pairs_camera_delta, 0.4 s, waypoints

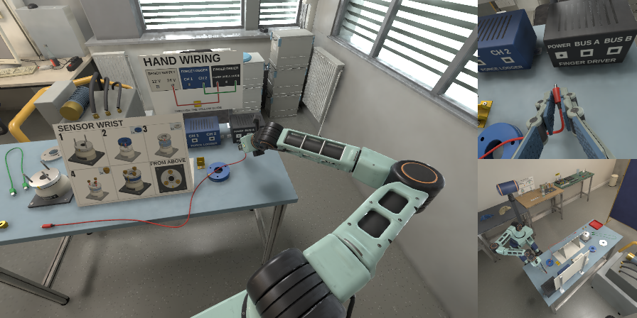R 19 -53 903, -29 6 96, 92 -27 29, 11. Base. Camera 666, 0 -71 -70

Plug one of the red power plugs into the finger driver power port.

position x=-8 y=-27 z=+40 rotation rx=-0.3 ry=+9.8 rz=+9.5 grip=-11
